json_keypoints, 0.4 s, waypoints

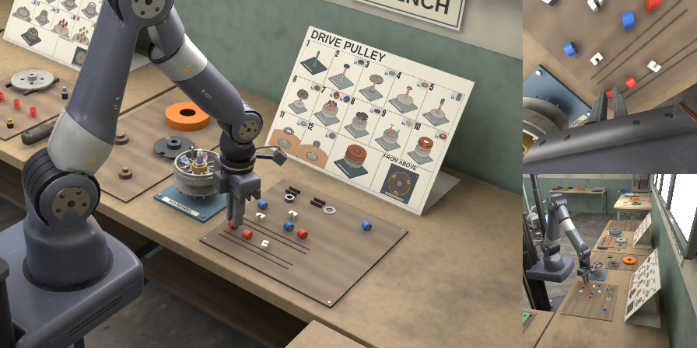R 371 -144 28, -1 1 -100, -38 -93 0, 13. Base. Camera -681 -969 1000, 68 49 -54, 61 -79 5
{"arm": {"points": [371.4, -144.9, 147.8, 376.9, -128.9, 27.8, 364.3, -159.5, 27.7]}, "base": [0.0, 0.0, 0.000]}

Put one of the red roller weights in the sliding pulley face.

{"arm": {"points": [377.2, -110.5, 230.1, 382.5, -96.8, 110.2, 371.0, -122.9, 110.1]}, "base": [0.0, -0.1, 0.000]}
